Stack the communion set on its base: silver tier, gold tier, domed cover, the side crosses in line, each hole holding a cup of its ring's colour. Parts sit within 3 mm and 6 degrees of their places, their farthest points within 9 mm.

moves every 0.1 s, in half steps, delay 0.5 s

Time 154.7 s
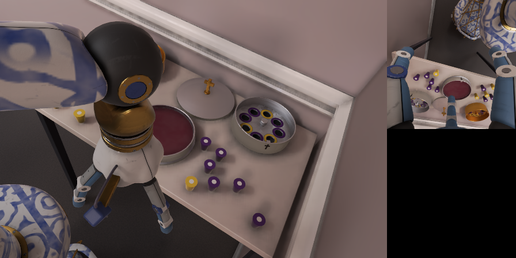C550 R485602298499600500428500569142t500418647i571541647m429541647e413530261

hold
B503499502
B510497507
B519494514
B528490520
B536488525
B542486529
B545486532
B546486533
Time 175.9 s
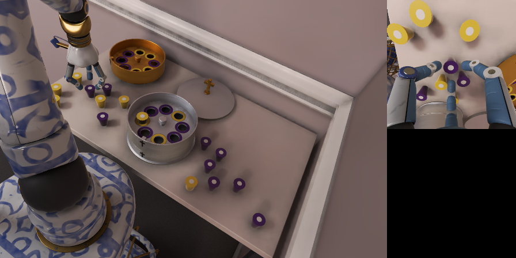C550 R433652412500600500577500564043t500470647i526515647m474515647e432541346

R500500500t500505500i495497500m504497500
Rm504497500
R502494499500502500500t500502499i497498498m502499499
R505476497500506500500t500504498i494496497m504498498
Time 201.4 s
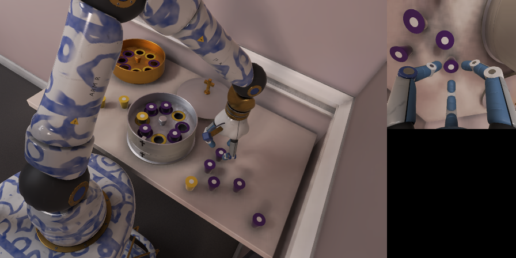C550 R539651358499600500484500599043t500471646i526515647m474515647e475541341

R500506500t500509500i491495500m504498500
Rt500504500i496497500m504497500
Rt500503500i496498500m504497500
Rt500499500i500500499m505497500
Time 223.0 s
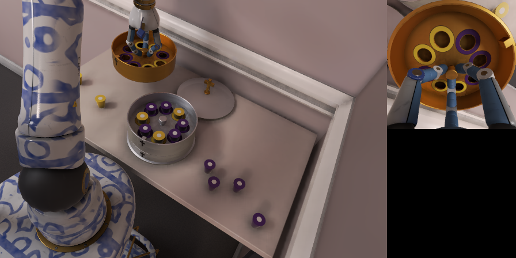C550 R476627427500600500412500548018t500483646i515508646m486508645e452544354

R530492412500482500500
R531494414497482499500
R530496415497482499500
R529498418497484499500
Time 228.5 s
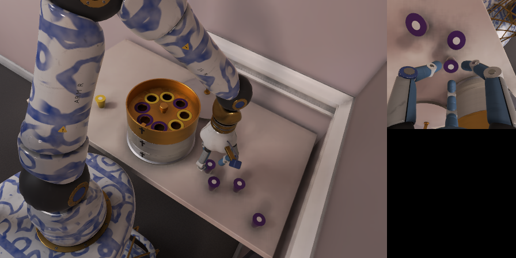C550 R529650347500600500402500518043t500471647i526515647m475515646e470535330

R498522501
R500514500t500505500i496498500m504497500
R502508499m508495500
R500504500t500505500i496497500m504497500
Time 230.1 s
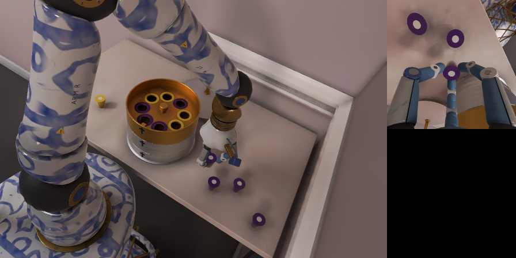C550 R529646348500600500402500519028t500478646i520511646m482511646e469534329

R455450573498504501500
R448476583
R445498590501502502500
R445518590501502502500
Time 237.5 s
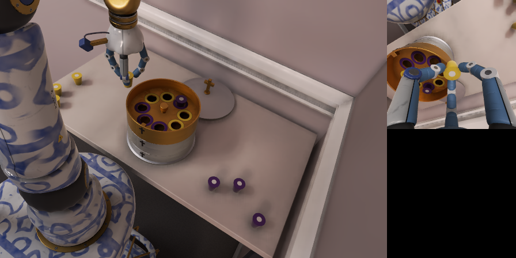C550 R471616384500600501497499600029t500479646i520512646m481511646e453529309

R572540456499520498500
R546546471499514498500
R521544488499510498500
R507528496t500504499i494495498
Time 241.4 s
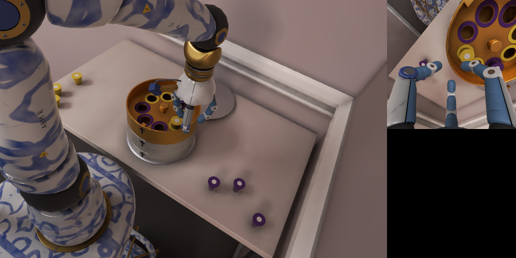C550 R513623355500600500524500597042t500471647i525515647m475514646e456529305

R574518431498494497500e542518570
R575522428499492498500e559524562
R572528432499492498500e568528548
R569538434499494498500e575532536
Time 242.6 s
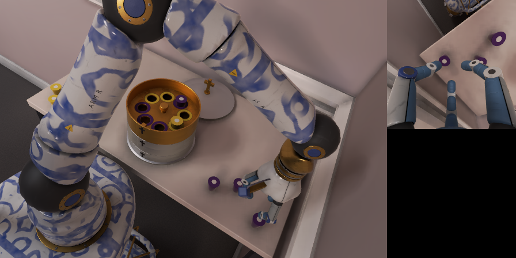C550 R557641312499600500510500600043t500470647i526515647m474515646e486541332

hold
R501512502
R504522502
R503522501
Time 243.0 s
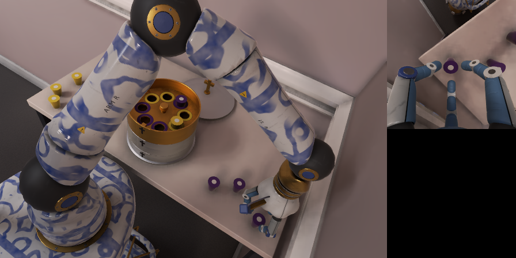C550 R559651310500600500510500600043t500470647i526515647m474515646e494546334

R501516502t500503500i497499500m502499500
R498510501t500508500i496498500m507496500
Rt500505500i496498500m509495500
R500502500t500505500i496497500m504498500
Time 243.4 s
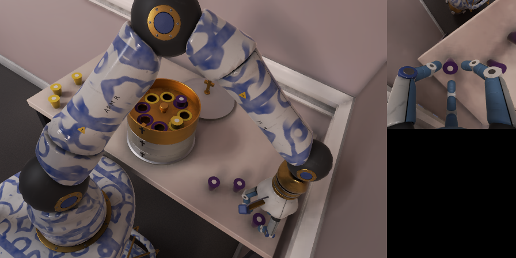C550 R559653310500600500510500599043t500470647i526515647m474515646e494546334

R500500500t500504500i496497500m504498500
Rt500501500i496497500m499500500
R498494501t500503498i496498498m504497498
R495476503t500505498i494497497m507496497
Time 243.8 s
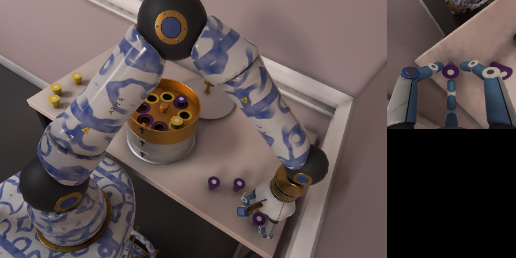C550 R560656310500600500510500599035t500475647i523513647m478513646e496548334

R487454509500498500500t500504498i496498497m506497497
R466438525500492500500m505497498
R444432542500484500500i496497498m505497498
R432434553500474500500t500504498i495497498m506497498e409452479
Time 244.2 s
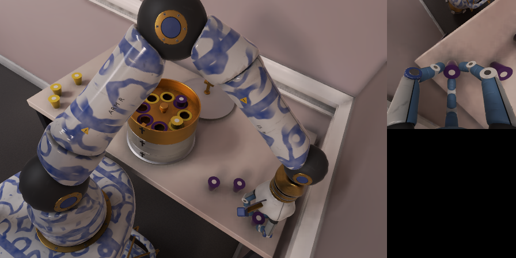C550 R560656310500600500510500599031t500477647i521512647m480512647e496548334

R425442557499470503500t500505498i494497498m506496498
R420450561499468503500
R419454562501466502500
R418454560501466502500i494496498m507496497
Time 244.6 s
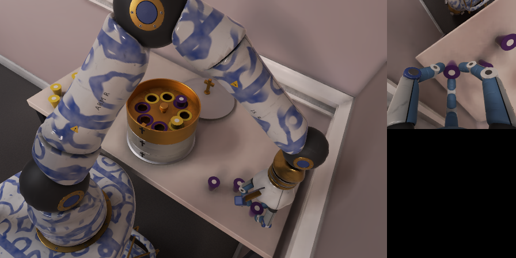C550 R555645314500600500506500600029t500477646i520512646m481511646e489543333

R419456562499466503500
R417456563499466503500
R417456563501468502500
R416456561501468502500
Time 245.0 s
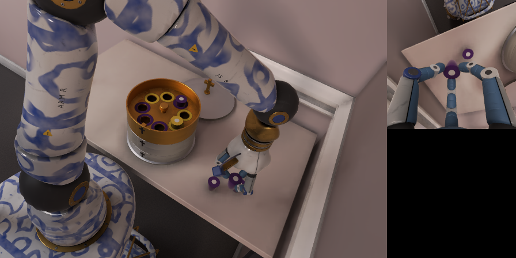C550 R538633327500600500484500599029t500477646i520512646m481511646e469533325

R415458564501466502500
R414470565499470503500
R414484565499474503500
R424510556501484502500
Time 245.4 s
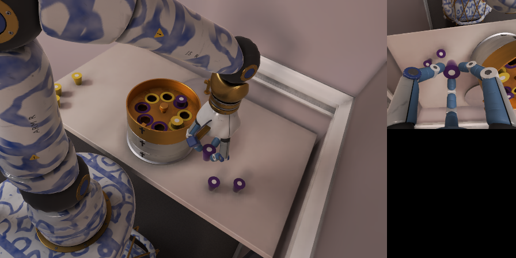C550 R521624340500600500460501592029t500477646i520511646m482511646e457529304

R441536545
R463548527
R485546513
R495530503
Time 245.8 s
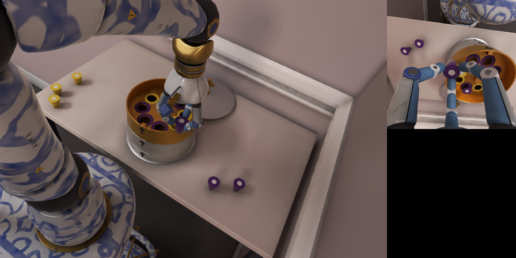C550 R504616353501600499441501581029t500477646i520511646m482511646e454530293

hold
hold
hold
R502508499497500502500
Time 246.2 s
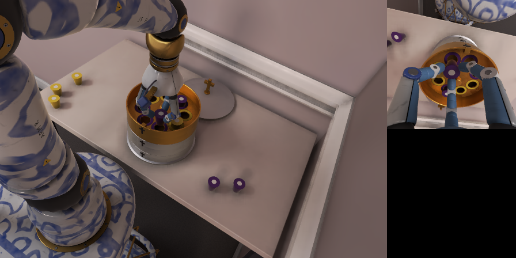C550 R493624361501600499437501578029t500477646i520511646m482511646e454529296

R504518499493500504500
R506520501494500506500
R503518501494500506500t500504499i495498498m505497498
R500512500t500501500i498499500m502499500
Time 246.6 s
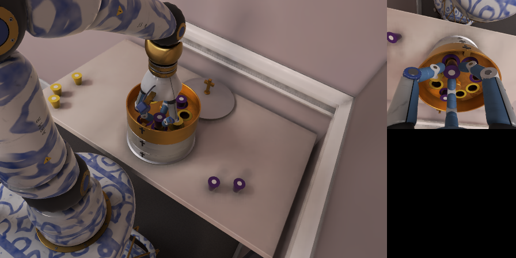C550 R493626361500600500437500578029t500477646i520511646m482511646e455529298

R498508501497500502500t500499500i501500500m499500500
R500504500t500499500i501501500m499501500
Rt500498500i502501500m498501500
Rt500498500m498501500
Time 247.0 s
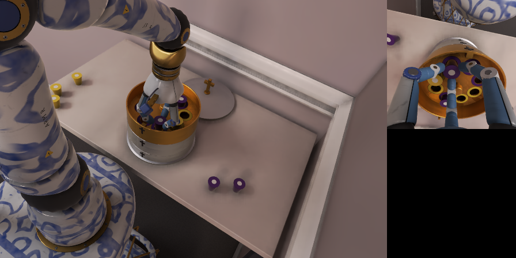C550 R493630361497600496437501578029t500477646i520512646m482511646e455529303

hold
Rm498501500
Rt500499500m498501500
R500496500
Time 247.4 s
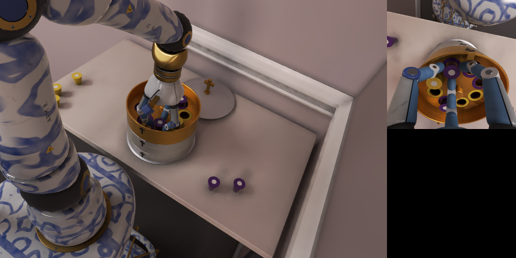C550 R493631361495600494437501578032t500476646i522512647m480512647e455529307

R498474501i501501500
R489452505
R460446515502502499500
R431456530t500497500i502501500m497501500
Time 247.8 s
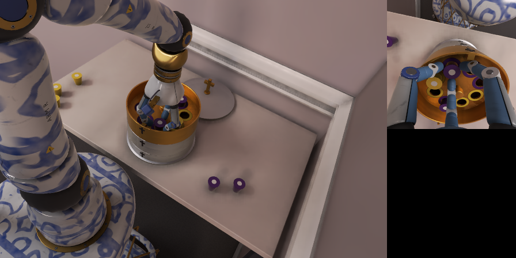C550 R493631361495600494437501578036t500474646i523513647m478513647e455529307

R412478538502502499500i502501500
R401500543m498501500
R396514543503502501500m499501500
R395522544503504501500
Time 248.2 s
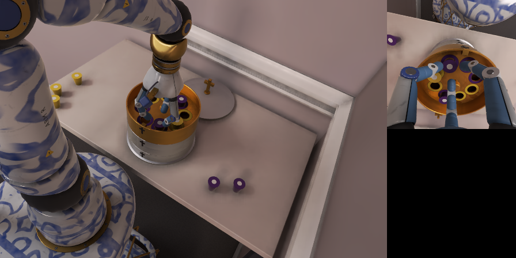C550 R491625362495600495437501578038t500473646i524514647m477513647e455529303

R396526543
R396526543501502502500
R398526542503502501500
R398526542503502501500
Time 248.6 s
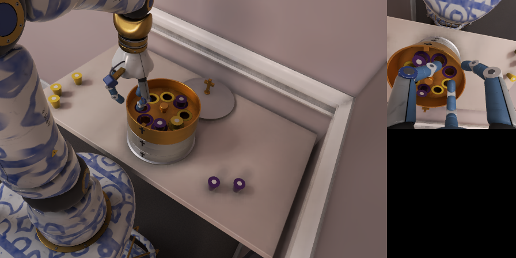C550 R472621370497600495438502579043t500470647i525515647m475514647e454529299

R396528543503502501500
R398530545503504501500
R399536544
R404544540504502502500
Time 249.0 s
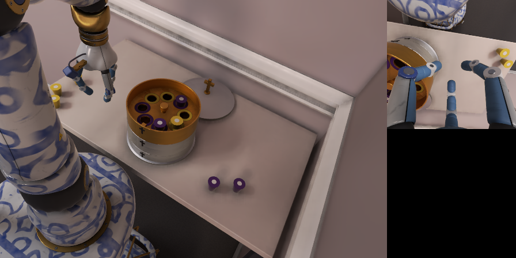C550 R450626379498600496440502580043t500470646i526515647m474515647e452529307

R409556537506502501500e454522565
R420568532
R450568522503502501500
R478556510
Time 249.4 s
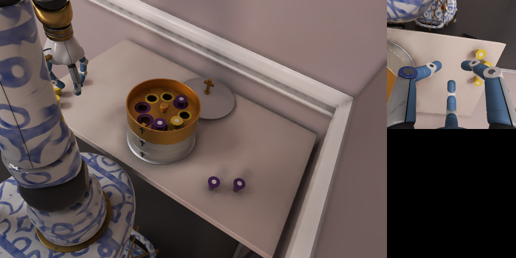C550 R429632388500600497442502581043t500470646i526515647m474515647e447530319

R492532503
R498512501
hold
hold
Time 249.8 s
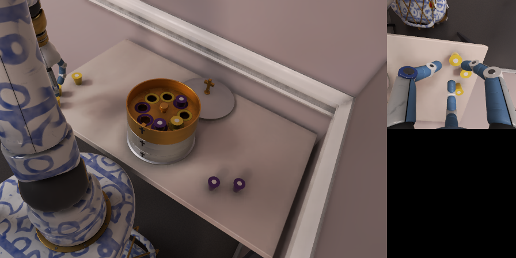C550 R411645396500600499443501582043t500470646i526515647m474515647e438534333

R502512499
R502524499
R503524501
R502518499t500503500i497498500m503498500
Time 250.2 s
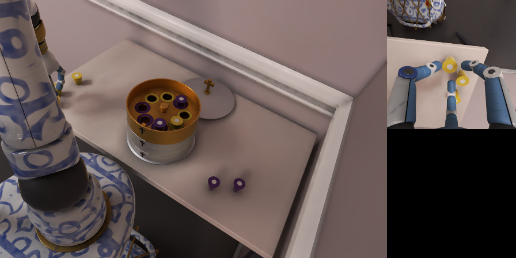C550 R409651396500600500443500582043t500470646i526515647m474515647e435537339

R500510500t500508500i495497500m505497500
R500506500t500505500
Rt500505500i495497500m505497500
Rt500504500i495497500m505497500
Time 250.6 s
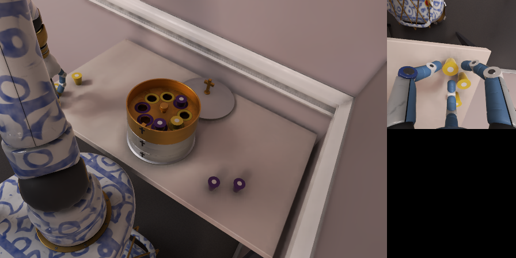C550 R410654396500600500443500582043t500470646i526515647m474515647e435537340

R500498500t500503499i496498498m504498498
R500494500t500503498i495497497m505497497
R500472500t500503498
R503446498m504498498
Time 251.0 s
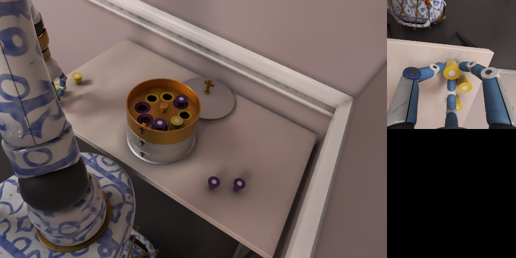C550 R410656396500600500443500582033t500476647i521512647m479512647e434538341

R514420495
R527402494t500504499
R547402490499502498500i495497498m505497498
R564410488i494497498m506497498
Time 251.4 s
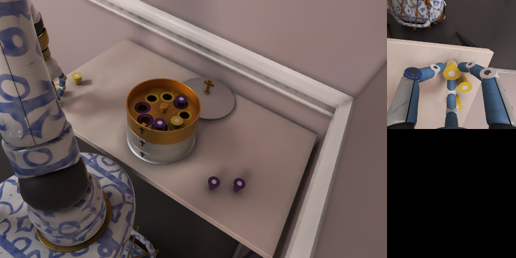C550 R410655396500600500443500582029t500478646i520511646m480511646e434538341

R581426484t500505498
R593442481
R603458477
R607472476
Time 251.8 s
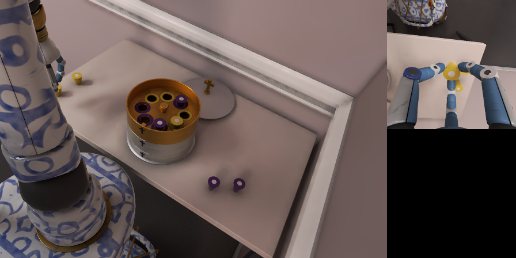C550 R414637395500600500443499582029t500478646i520511646m480511646e439534332

R610478477
R611480476499502498500
R609482475
R609482475
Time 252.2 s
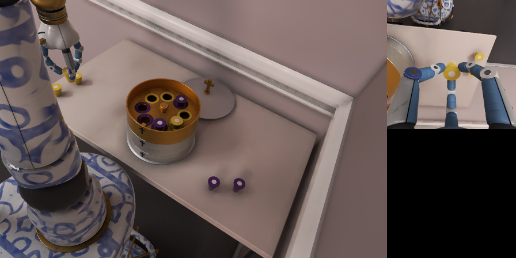C550 R431622392500600500444499583029t500478646i520511646m480511646e447530319

R611482476
R611482476
R610484477
R611486476
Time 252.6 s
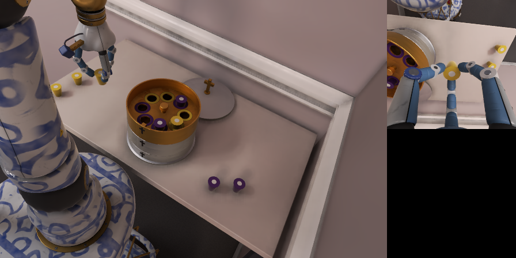C550 R454618386499600500445499583029t500478646i520511646m480511646e451529310

R611496476
R609510475
R596534478
R581556481499502498500
